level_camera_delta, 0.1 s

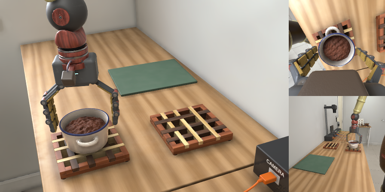R -165 446 691, 0 100 1, 100 0 6, 132. Base. Camera 524, -2 47 88, 100 5 0

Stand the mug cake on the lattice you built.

R499497500 B500500500
